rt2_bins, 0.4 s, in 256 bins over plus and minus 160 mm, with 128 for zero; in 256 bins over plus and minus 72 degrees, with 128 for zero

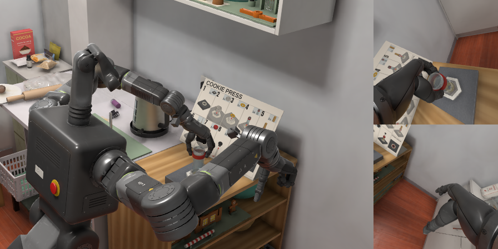R 370 -468 330, 0 0 -100, 100 0 0, 96, tips 15 -12 123, 23 106 124, 6 106 125, -10 40 66, -21 39 60. L 548 14 146, 1 -1 -100, -72 69 -1, 43, tips 15 -17 124, 24 -76 125, 6 -74 125, -10 -42 56, -22 -41 51. Base. Camera -555 -1137 1114, 59 66 -47, 76 -65 4

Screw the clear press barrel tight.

0 128 128 128 128 128 128 0 128 128 128 128 128 128 128 128 128 128 128 128 128 128 128 128 128 129 128 129 73 180 128 128 128 128 128 128 128 128 128 128 128 128 128 128 128 128 128 128
